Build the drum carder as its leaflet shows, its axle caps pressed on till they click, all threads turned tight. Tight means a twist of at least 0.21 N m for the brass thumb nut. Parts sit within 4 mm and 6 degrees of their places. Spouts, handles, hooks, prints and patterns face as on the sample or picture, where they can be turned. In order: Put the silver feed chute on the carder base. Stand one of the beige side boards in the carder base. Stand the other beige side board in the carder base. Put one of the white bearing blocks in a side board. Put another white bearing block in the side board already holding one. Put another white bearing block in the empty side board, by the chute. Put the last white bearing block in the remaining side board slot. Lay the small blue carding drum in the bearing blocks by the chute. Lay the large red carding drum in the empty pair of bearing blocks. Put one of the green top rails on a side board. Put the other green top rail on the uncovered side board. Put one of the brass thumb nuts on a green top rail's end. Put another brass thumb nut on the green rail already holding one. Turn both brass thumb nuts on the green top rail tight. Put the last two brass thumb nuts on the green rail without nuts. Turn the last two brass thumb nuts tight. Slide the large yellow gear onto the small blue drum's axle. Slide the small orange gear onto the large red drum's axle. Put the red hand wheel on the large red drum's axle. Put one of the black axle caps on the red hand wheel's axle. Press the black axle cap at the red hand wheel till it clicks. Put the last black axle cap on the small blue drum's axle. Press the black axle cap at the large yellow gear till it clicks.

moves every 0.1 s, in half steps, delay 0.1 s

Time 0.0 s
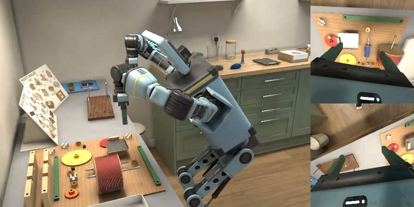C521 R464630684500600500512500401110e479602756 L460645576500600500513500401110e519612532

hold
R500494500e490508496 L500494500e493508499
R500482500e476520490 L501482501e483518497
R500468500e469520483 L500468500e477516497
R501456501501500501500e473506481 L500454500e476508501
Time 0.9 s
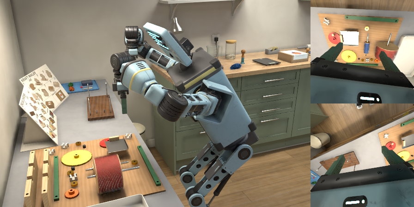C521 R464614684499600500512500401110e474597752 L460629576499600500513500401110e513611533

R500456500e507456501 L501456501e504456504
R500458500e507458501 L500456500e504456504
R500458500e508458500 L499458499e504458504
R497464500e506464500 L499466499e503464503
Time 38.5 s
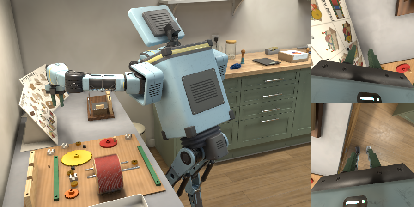C521 R463679734500600499560501580037e527605774 L350667678500600499598500482036e397611617

B489506510
B478512521
B466518532
B456524540
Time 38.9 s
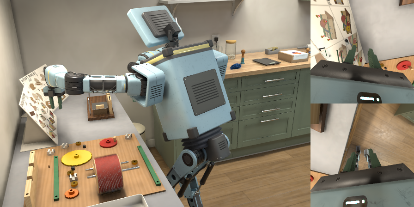C521 R461679721501600498555501583037e522605764 L351667659500600499599500488036e401611600

B449527546
B445529551
B444529552
B446528551
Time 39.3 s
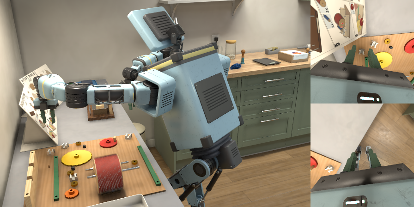C521 R458679682501600499543501590037e512605735 L358667605500600499600500502036e417611555

B450526547
B457523540
B466518531
B477512522
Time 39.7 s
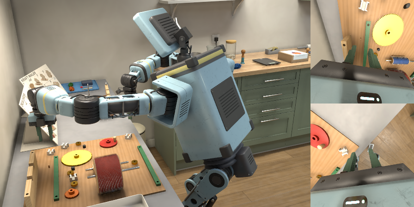C521 R461679651501600500531500595037e508605711 L371667562500600500599500515036e435611520

B489506511
hold
hold
hold
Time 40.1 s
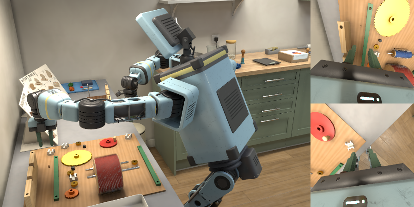C521 R461679647501600499530501596037e507605707 L373667557500600499599500516036e438611515

hold
hold
hold
hold
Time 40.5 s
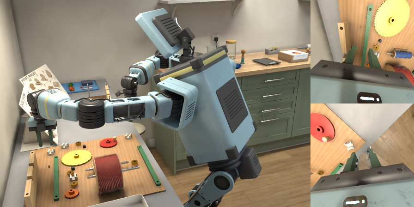C521 R461679647501600499530501596037e507605707 L373667557500600499599500517036e438611515

R489510477500494500500 L493498476500498500500
R481524452500490500500 L488496448500494500500
R476540442500486500500 L481498424500490500500
R479550450499486501500 L478498415500490500500
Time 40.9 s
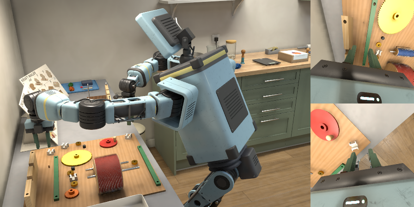C521 R458684639501600499523501597037e503609700 L371666547500600499598500520036e439611512

R487548470499490501500 L478500409500490500500
R494538486499494501500 L478504412500490500500
R497522494 L482520425500490500500
R499512499 L486536443500492500500
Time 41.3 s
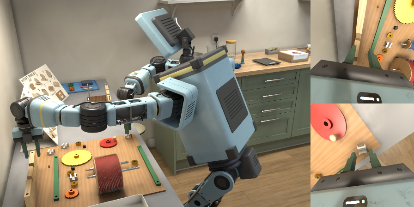C521 R456692635500600498518502598037e500615696 L366668529500600499596500528036e441613510

L490540465499494501500
L494532483
R501498501 L499520496
L500510500500500500500
